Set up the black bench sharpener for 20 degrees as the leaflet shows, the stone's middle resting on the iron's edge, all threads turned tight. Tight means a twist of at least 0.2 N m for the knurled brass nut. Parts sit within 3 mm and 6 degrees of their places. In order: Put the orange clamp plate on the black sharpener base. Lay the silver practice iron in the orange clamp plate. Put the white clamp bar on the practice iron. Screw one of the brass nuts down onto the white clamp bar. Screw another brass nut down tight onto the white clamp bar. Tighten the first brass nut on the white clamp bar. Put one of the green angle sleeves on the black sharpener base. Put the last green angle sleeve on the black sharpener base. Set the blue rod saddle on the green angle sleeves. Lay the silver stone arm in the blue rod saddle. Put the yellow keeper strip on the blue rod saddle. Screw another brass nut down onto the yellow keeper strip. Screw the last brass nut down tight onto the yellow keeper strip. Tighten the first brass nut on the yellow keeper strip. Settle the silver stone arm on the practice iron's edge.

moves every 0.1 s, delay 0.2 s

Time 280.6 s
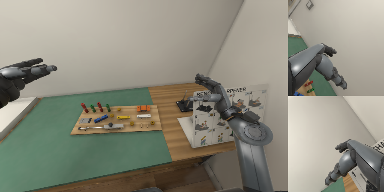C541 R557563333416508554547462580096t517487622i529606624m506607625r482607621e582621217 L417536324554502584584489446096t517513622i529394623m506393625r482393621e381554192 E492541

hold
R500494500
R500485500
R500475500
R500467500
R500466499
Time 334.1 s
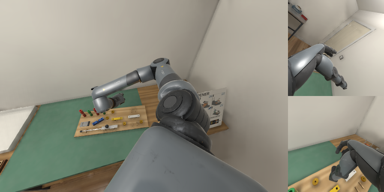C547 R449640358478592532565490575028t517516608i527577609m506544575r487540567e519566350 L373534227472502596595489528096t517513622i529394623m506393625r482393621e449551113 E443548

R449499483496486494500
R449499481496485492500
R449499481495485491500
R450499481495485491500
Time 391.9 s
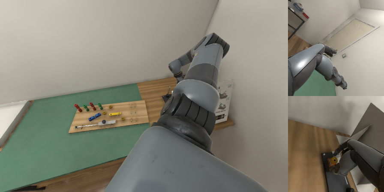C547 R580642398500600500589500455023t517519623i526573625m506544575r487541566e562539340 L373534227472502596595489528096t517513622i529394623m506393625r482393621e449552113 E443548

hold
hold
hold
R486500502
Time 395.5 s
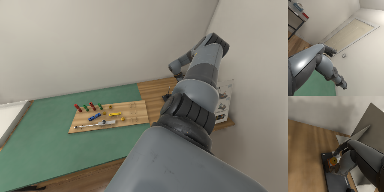C547 R580642398500600500589500455023t517519623i526573625m506544575r487541566e562539340 L373534227472502596595489528096t517513622i529394623m506393625r482393621e449552113 E443548

hold
R500487500
R500473500
R499461499
R498455498501500500500
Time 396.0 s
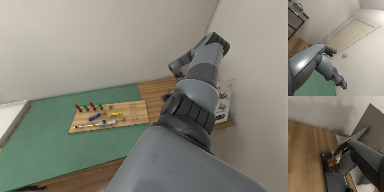C547 R580640398500600500589500455023t517519623i526573625m506544575r487541566e562537340 L373534227472502596595489528096t517513622i529394623m506393625r482393621e449552113 E443548

R491453494504502499500
R483458489508505499500
R475473485512507499500
R470489482515508499500e505480482
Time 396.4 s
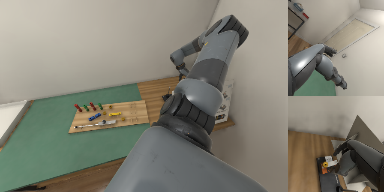C547 R579621397501600503589501454023t517519623i526573625m506544575r487541566e564525334 L373534227472502596595489528096t517513622i529394623m506393625r482393621e449552113 E443548

R468500481516509499500
R468505481516509499500
R469506481515509500500
R468505481515509501500
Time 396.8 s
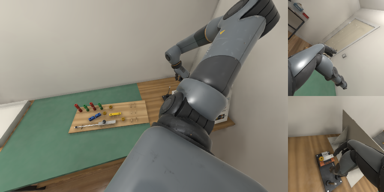C547 R566614390504597525583511445023t517519623i526573625m506544575r487541566e567514325 L373534227472502596595489528096t517513622i529394623m506393625r482393621e449552113 E443548

R465505479515509502500
R462505477515509504500
R458504476512509508500
R455503475508509512500
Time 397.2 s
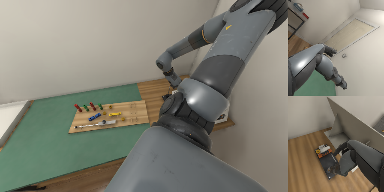C547 R552616382507588547575526439023t517519623i526573625m506544575r487541566e566511323 L373534227472502596595489528096t517513622i529394623m506393625r482393621e449552113 E443548

R454501475503509514500
R454500474500509515500e505505499
R454500475498508516500
R454500475497508517500
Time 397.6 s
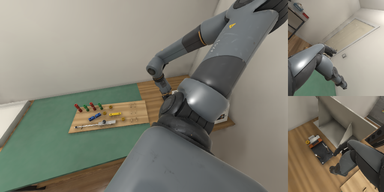C547 R532617371501582557560545434023t517519623i526573625m506544575r487541566e566511322 L373534227472502596595489528096t517513622i529394623m506393625r482393621e449552113 E443548

R455501476496508516500
R455502476495508515500
R454504476492509513500
R454507478489509510500
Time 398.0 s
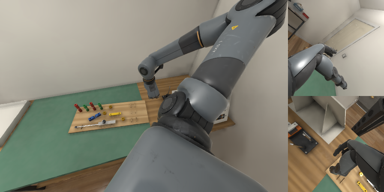C547 R512617359488583555539555426023t517519623i526573625m506544575r487541566e567513323 L373534227472502596595489528096t517513622i529394623m506393625r482393621e449552113 E443548

R457510481487509505500
R461512482485509502500
R464514483484508500500
R466514485484508498500
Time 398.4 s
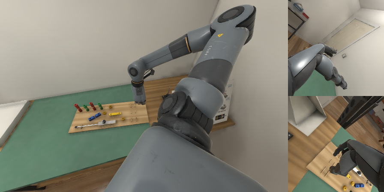C547 R492620349484588544521546414023t517519623i526573625m506544575r487541566e563523334 L373534227472502596595489528096t517513622i529394623m506393625r482393621e449552113 E443548

R467513485484508497500
R467515485484508496500e473537519
R468520486485509496500
R469524487487508496500
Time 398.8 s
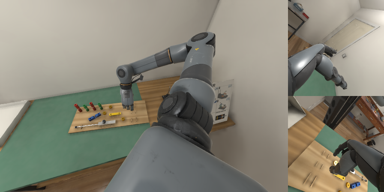C547 R477626340491597522510523403023t517519623i526573625m506544575r487541566e553541345 L373534227472502596595489528096t517513622i529394623m506393625r482393621e449552113 E443548

R477528489490506497500
R485529493493504498500
R494524497
R499517499
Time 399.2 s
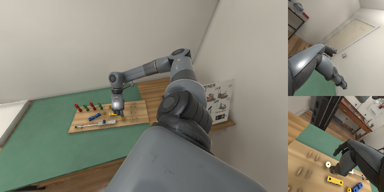C547 R464637334499600503499503400023t517519623i526573625m506544575r487541566e541557350 L373534227472502596595489528096t517513622i529394623m506393625r482393621e449552113 E443548

R500509500
R500504500
R500502500
hold
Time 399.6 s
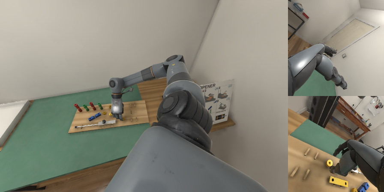C547 R462645333500600500497500400023t517519623i526573625m506544575r487541566e537562350 L373534227472502596595489528096t517513622i529394623m506393625r482393621e449552113 E443548

hold
hold
R500506499500501500500
R500512499
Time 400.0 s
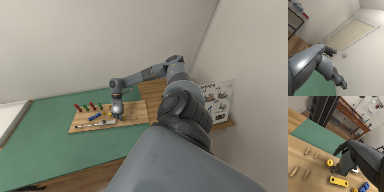C547 R462645333500600500497500400023t517519623i526573625m506544575r487541566e537562350 L373534227472502596595489528096t517513622i529394623m506393625r482393621e449552113 E443548

R501515499
R501515500
R500512500
R500508500
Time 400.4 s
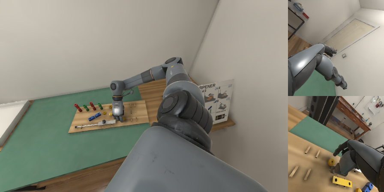C547 R463651332500600500496500400023t517519623i526573625m506544575r487541566e537565350 L373534227472502596595489528096t517513622i529394623m506393625r482393621e449552113 E443548

R500504500
R500502500
hold
hold
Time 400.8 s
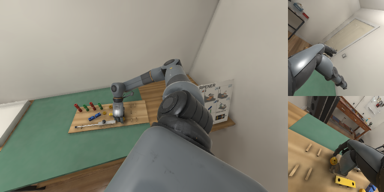C547 R463654333500600500496500400023t517519623i526573625m506544575r487541566e536567350 L373534227472502596595489528096t517513622i529394623m506393625r482393621e449552113 E443548

hold
Rt500504500i500495500
hold
Rt500504500i500494500
Rt500504500i500494500
Ri500494500
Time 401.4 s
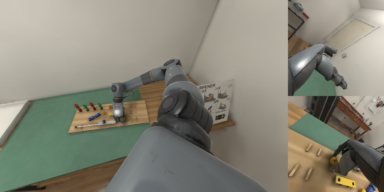C547 R463654333500600500497500400018t517522623i526569625m506544575r487541566e536567350 L373534227472502596595489528096t517513622i529394623m506393625r482393621e449552113 E443548

Rt500504500i500494500
Rt500504500
Rt500502500i500496499
Rt501507498i500492497m500500498r500500498
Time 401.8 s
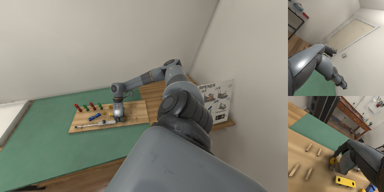C547 R463654333500600500497500400012t517525623i525563625m506544575r487541566e536567350 L373534227472502596595489528096t517513622i529394623m506393625r482393621e449552113 E443548

Rt501512497i499487495m500500497r500500497
Rt501513497
Rt502514497i499487496m500500497r500500497
Rm500500497r500500497
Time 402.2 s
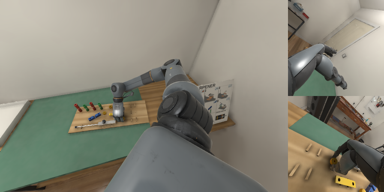C547 R463654333500600500497500400011t516526623i525561625m506544573r487541565e536567350 L373534227472502596595489528096t517513622i529394623m506393625r482393621e449552113 E443548

Rm500500497
Rm500500497r500500497
hold
R500498500t504513497m500500497r500501497
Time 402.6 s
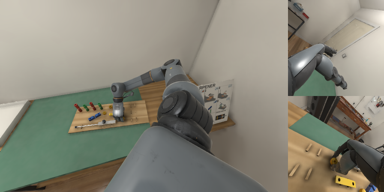C547 R463654333500600500496500400010t515526623i525561625m506544569r487541561e536567350 L373534227472502596595489528096t517513622i529394623m506393625r482393621e449552113 E443548

R501493500
R503485501501499500500m500500497r500501498
R509480504503496500500
R518477507506492501500
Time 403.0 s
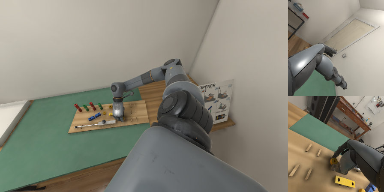C547 R463653332500600500497500400010t516526623i525561625m506544566r487542558e536566350 L373534227472502596595489528096t517513622i529394623m506393625r482393621e449552113 E443548

R525477510508490501500m500501499r500501499
R529479512509488500500
R531481513510487499500
R532482514511486499500
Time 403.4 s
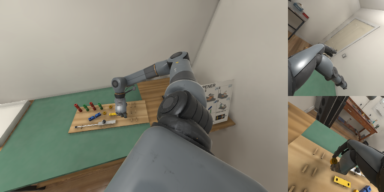C547 R470643336498600509507509401010t516526623i525561625m506544564r487542557e543557350 L373534227472502596595489528096t517513622i529394623m506393625r482393621e449552113 E443548

R532482514511486499500
R533482514511486498500
R534483514511486496500
R536483515509486495500
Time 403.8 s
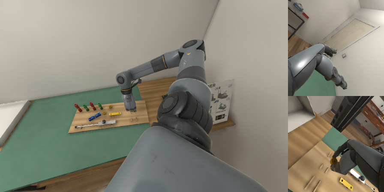C547 R483635343495597524527525407011t516526623i525561625m506545564r486543556e552544346 L373534227472502596595489528096t517513622i529394623m506393625r482393621e449552113 E443548

R538484517507486494500
R540486518505486492500
R542487518503486491500
R542489518501486490500
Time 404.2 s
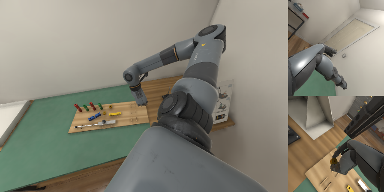C547 R499627351494593537548535420011t516526623i525561625m506545564r486543556e560531340 L373534227472502596595489528096t517513622i529394623m506393625r482393621e449552113 E443548

R543490519500485490500
R543491519499486490500
R544491518498486489500
R543491518498486489500
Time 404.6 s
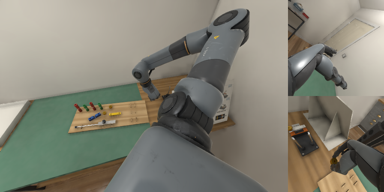C547 R518622359498592538570529434011t516526623i525561625m506545564r486543556e564522332 L373534227472502596595489528096t517513622i529394623m506393625r482393621e449552113 E443548

R543491518498486490500
R543492518497486491500e505488487
R543493517495485492500
R542494515493485493500
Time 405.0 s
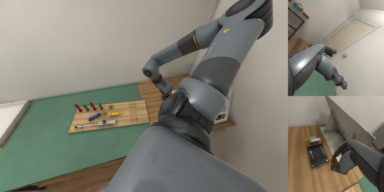C547 R538618368505593536586515451011t516526623i525561625m506545564r486543556e566515326 L373534227472502596595489528096t517513622i529394623m506393625r482393621e449552113 E443548

R542495513492486495500
R540496511491486497500
R539497509490486499500
R538498508489486500500
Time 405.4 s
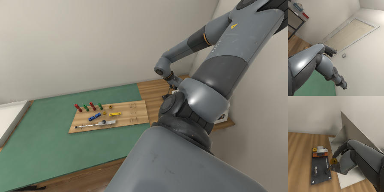C547 R557616374507596528596501471011t516526623i525561625m506545564r486543556e568510320 L373534227472502596595489528096t517513622i529394623m506393625r482393621e449552113 E443548

R538500508488486501500
R537505509489487501500
R533516508491488501500
R527530506492490502500
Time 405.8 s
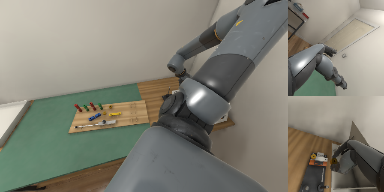C547 R574615378504599512600497492011t516526623i525561625m506545564r486543556e568507316 L373534227472502596595489528096t517513622i529394623m506393625r482393621e449552113 E443548

R518537504495493502500
R508536502498496500500
R502528500
R500518500500500500500
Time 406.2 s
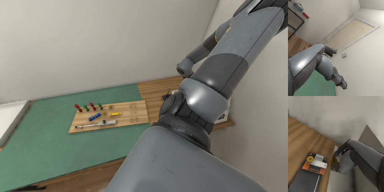C547 R586627381500600500600500507011t516526623i525561625m506545564r486543556e568512321 L373534227472502596595489528096t517513622i529394623m506393625r482393621e449552113 E443548

R500510499
R500506499
R500503499
R500502500
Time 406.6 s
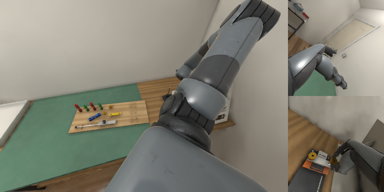C547 R587636381500600499600500509011t516526623i525561625m506545564r486543556e568517326 L373534227472502596595489528096t517513622i529394623m506393625r482393621e449552113 E443548

Rt504514496
hold
hold
hold
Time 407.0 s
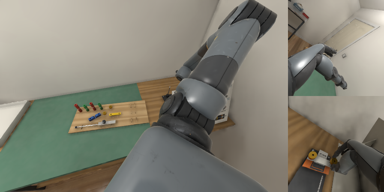C547 R587637381500600499600500509011t517526623i525561625m506545564r486543556e567518327 L373534227472502596595489528096t517513622i529394623m506393625r482393621e449552113 E443548

R500500500
R499502501499500500500
R499504502
R500505502499500501500
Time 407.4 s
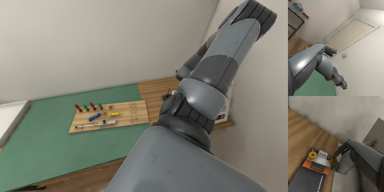C547 R587637381501600500600500508011t517526623i525562625m506545564r486543556e567518327 L373534227472502596595489528096t517513622i529394623m506393625r482393621e449552113 E443548

R500505501499500501500
R500504501499500500500
R500504501
R500504500
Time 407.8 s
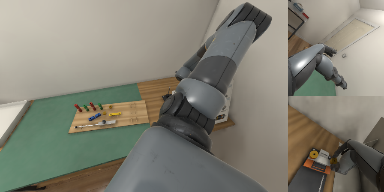C547 R586640381500600498600501508011t517526623i525562625m506545564r486543556e567520329 L373534227472502596595489528096t517513622i529394623m506393625r482393621e449552113 E443548

R499504499t502513497
R499504500
R500503500
R500503500
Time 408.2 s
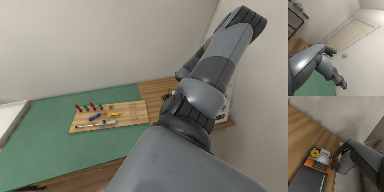C547 R586641381500600497600500508011t517526623i525562625m506545564r486543556e567521330 L373534227472502596595489528096t517513622i529394623m506393625r482393621e449552113 E443548

R500500500
hold
hold
hold
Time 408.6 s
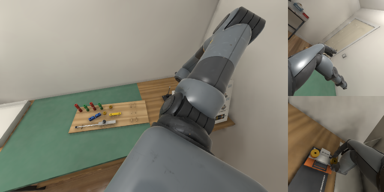C547 R587642382500600497600500508011t517526623i525561625m506545564r486543556e567521330 L373534227472502596595489528096t517513622i529394623m506393625r482393621e449552113 E443548

hold
hold
R500500500500508500500
R499500500500522499500
R498501500500532499500
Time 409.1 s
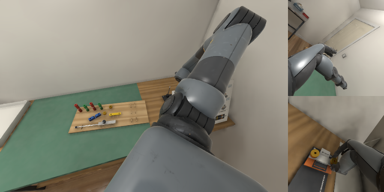C547 R586642382500600497600500507011t517526623i525561625m506545564r486543556e567521330 L373534227472502596595489528096t517513622i529394623m506393625r482393621e449552113 E443548

R498501500500535499500
R498501500500528500500
R499501500499514500500
R499500500499504500500
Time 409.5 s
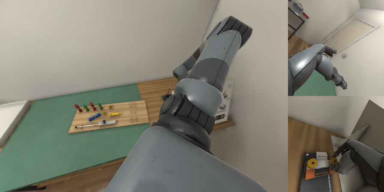C547 R586642381501600498592499462010t516526623i525562625m506545564r486543556e566527334 L373534227472502596595489528096t517513622i529394623m506393625r482393621e449552113 E443548

R499500500500501500500
hold
hold
R499501499502499501500t502507499i499493498
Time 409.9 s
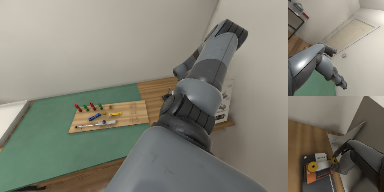C547 R586642381500600497589498454010t516526623i525562625m506545564r486543556e565529335 L373534227472502596595489528096t517513622i529394623m506393625r482393621e449552113 E443548

R498501499503500501500t499500500i500499500
R493500500502500500500t500499500i500501500
R487500502t500498500i500501500
R481500503t500497500i500500499
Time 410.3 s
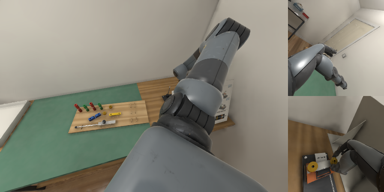C547 R585642381500600500589500454012t516526623i525564626m506545564r486543556e565528335 L373534227472502596595489528096t517513622i529394623m506393625r482393621e449552113 E443548

R477500502t500496500i500497499
R475500497t500492500i500499498m500499504r500499504
R475500494t501495500i500493497m500499507r500499505
R484500502t501498500i499489497m500498507r500499505 L497501500
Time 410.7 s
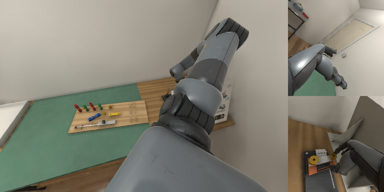C547 R579641381501600500589499454024t516523623i527581627m506545564r486543556e564528335 L373534227472502596595489528096t517513622i529394623m506393625r482393621e448552113 E443548

R498500511i499490497m500500506r500499505
R511501514i500498500m500500505r500499505
R520501514m500501503r500499504 L502499501
R525501513i501506502 L502499502
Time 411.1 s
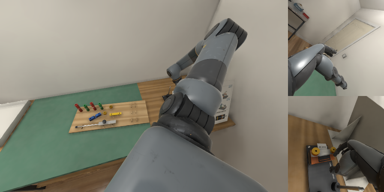C547 R575641382500600500589500454020t517519623i526569623m506543572r487541563e565528335 L373534227472502596595489528096t517513622i529394623m506393625r482393621e450552113 E443548

R524502510i501511503
R514502500500500500500i501514503m500500501r500500501
R501500490
R489498486i500501500
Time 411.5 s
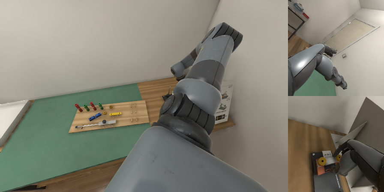C547 R583642387500600500589500454021t517520623i526571625m506544574r487540566e564531336 L373534228472502596595489528096t517513622i529394623m506393625r482393621e449552113 E443548

R481499486i500498500 L499501498
R477500487i500494499 L499501498
R477500490i499488499
R485500501i499484499 L498500499
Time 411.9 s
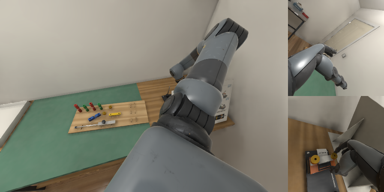C547 R579641382500600500589500454028t517520623i527584626m506544575r487540567e565528335 L373534228472502596595489528096t517513622i529394623m506393625r482393621e448552113 E443548

R497500511i499487499
R510501514i499493499 L500500501
R520501514i500498499
R524501513i500503500 L502499501
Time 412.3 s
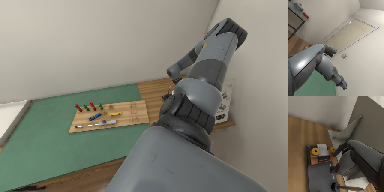C547 R575641382500600500589500454020t517520623i525567624m506544575r487540567e565528335 L373534227472502596595489528096t517513622i529394623m506393625r482393621e450552113 E443548

R522501510i501509502 L502499502
R512502500i501512503
R501501491i501508502
R490499487
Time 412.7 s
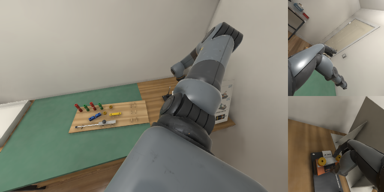C547 R583641387500600500589500454019t517520623i525568624m506544575r487540567e564531336 L373534227472502596595489528096t517513622i529394623m506393625r482393621e449552113 E443548

R481499486 L499501498
R476500485
R477500488i499489499
R484500500i499485498 L497501499
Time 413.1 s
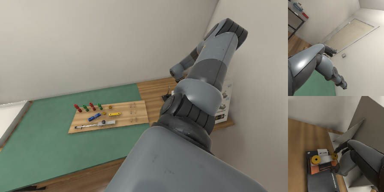C547 R579642382501600500589500454028t517520623i527584626m506544575r487540567e564528335 L373534227472502596595489528096t517513622i529394623m506393625r482393621e448552113 E443548

R496500511i499486498
R509501515
R519501515i500498500
R524501514i500504501 L502499501
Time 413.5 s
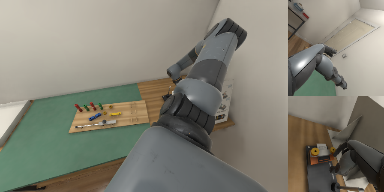C547 R575641382500600500589500454020t517520623i525568624m506544575r487540567e565528336 L373534227472502596595489528096t517513622i529394623m506393625r482393621e450552113 E443548

R522502510i501509502 L502499502
R512502500i501512503
R501500491
R490499487
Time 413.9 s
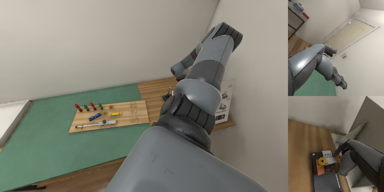C547 R583642387500600500589500454020t517520623i526569624m506544575r487540567e564531337 L373534228472502596595489528096t517513622i529394623m506393625r482393621e449552113 E443548

R481499486 L499500498
R476500485i500496499
R477500488i499488499 L498501498
R484500500i499485498
